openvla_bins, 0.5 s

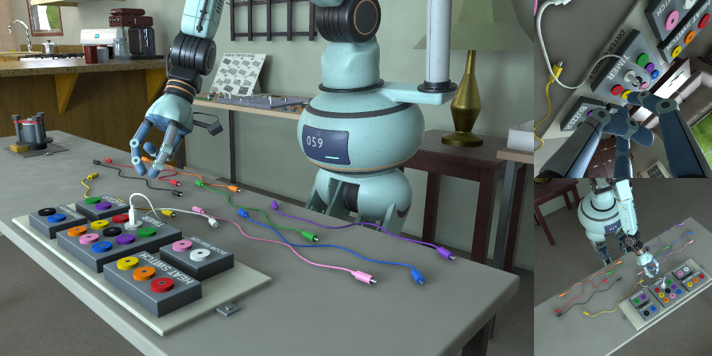R -217 -14 892, -28 93 -22, -46 -34 -82, 24, tips 0 29 103, 14 8 147, -14 8 146. Base. Camera 1068, -1 -96 -28

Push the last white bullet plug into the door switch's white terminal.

136 123 142 148 192 123 44 128 128 128 128 128 128 128 128 128 128 128 128
